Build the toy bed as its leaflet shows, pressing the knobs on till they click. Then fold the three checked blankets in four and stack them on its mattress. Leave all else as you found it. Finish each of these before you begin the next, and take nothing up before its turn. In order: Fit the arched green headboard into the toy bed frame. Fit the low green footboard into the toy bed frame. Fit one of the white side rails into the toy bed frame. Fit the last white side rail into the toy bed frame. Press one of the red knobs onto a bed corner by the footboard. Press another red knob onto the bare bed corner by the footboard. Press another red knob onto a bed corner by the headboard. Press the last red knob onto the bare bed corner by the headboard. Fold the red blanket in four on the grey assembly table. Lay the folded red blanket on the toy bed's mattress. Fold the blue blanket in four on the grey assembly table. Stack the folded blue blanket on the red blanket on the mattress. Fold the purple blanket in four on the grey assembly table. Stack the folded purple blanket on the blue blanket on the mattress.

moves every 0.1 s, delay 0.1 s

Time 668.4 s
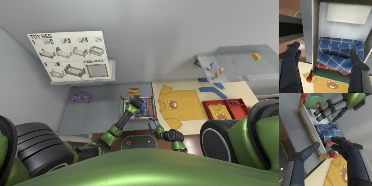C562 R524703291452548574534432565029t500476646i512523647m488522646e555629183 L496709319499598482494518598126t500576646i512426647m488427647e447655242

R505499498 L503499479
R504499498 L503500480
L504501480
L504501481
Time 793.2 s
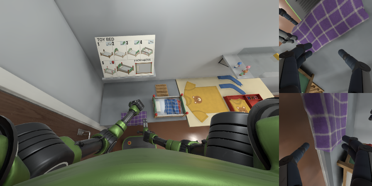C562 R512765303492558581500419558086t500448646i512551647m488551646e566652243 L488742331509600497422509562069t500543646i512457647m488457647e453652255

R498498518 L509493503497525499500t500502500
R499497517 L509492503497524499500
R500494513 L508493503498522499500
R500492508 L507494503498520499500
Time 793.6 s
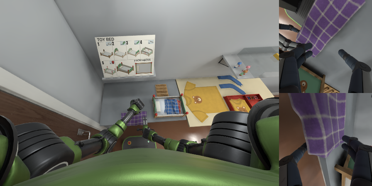C562 R511765309492558581500419558086t500448646i512551647m488551646e563652243 L491740332508599491441512580069t500543645i512458647m488458647e453652255

R500491503 L506495502499516500500
R500492501 L505496501499512500500
hold
hold
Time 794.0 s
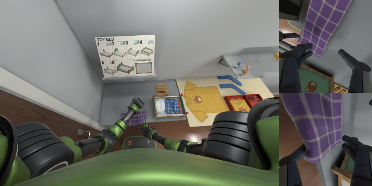C562 R511762311492558581500419558086t500448646i512551647m488551646e564652242 L493738332506599488457513589069t500543645i512458647m488458647e453652255

hold
hold
hold
R499499496t500508500i500493500m500491500
R500499493t500512500i500489500m500488500
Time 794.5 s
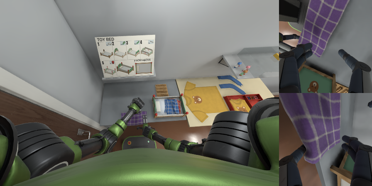C562 R512762311492558581500419558086t500448646i512551647m488551646e564652242 L493738333506599487460514590069t500543645i512458647m488458647e453652255

R500499490t500512500i500489500m500488500
R500499490t500507500i500489500m500488500
R500498490t500497500i500488500m500488500
R500497490i500488500m500488500
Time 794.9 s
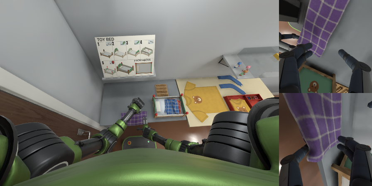C562 R512762309492558581500418558064t500457646i512539647m488537647e565652242 L493738333506599487460514590069t500543645i512458647m488458647e453652255

R500496490i500488500m500489500
R500496491t500505500i500500499m500500499
R500496492t500513499i500498499m500498499
R500495493t500507500i500496500m500497500
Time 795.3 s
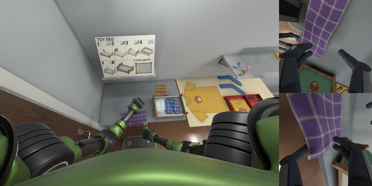C562 R512761306492558581500419558055t500456646i512529647m488528646e567652241 L493738333506599487460514590069t500543645i512458647m488458647e453652255

R500495493t500511500i500495500m500496501
R500494493t500512500i500495500
R500494493t500512500i500498500m500498500
R500494493t500505499i500494499m500494499
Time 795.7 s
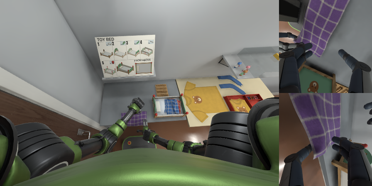C562 R512759304492558581500419558038t500470646i512525647m488525647e569651241 L493738333506599487460514590069t500543645i512458647m488458647e453652255

R500495493t500503500i500499500m500499500
R499495494t500505499i500496499m500496499
R499495495t500502500i500502500m500502500
R500496495
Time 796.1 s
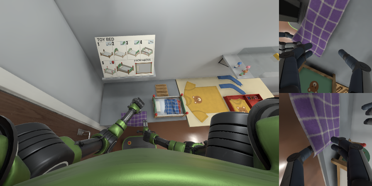C562 R512758302492558581500419558029t500476645i512521646m488521646e571651240 L493738333506599487460514590069t500543645i512458647m488458647e453652255

R500497495
R500498495
hold
hold
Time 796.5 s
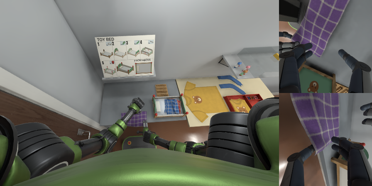C562 R512757301492558581500419558031t500476645i512523646m488523646e573651240 L493738333506599487460514590069t500543645i512458647m488458647e453652255

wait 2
R500501498t500504500i500496500m500496500 L502501499500503500500
R500502497 L505504498500505500500
R500503497 L510507496499508500500
R499503497t500504500i500496500m500496500 L514510495499511499500
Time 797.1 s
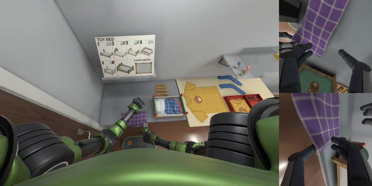C562 R512757301492558581500419558026t500478645i512521646m488521646e573651241 L494738333506599487461514591069t500543645i512458647m488458647e453652255

R499503497t500504500i500496500m500496500 L518513494499514499500
R500503496t500504500m500496500 L520515494499516499500
R500503496t500504500i500496500m500496500 L521517493498517500500
R500503496t500504500i500496500m500496500 L521517493498517500500
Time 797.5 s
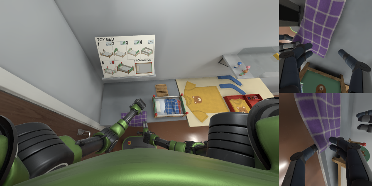C562 R512758300492558581500418558018t500482645i512517646m488517646e572651241 L498742331504599485474515595069t500543645i512458647m488458647e455651257

R500503496t500504500m500496500 L521518493499515500500
R500503497t500504500i500496500m500496500 L519519494499512499500
R499503497t500504500i500496500m500496500 L519520495
Rt500504500i500496500m500496500 L517521496
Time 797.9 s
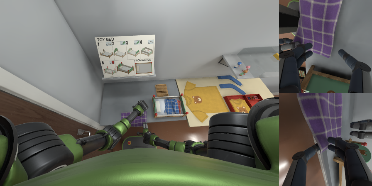C562 R512759299492558581500419558009t500487645i512513646m488513646e572651242 L505748329501599483490517598069t500543645i512458647m488458647e459650261

Rt500504500i500496500m500496500 L514520498500502500500
Rt500504500i500496500m500496500 L511519498
Rt500504500i500496500m500496500 L507515498
Rt500504500i500496500m500495500 L504512498
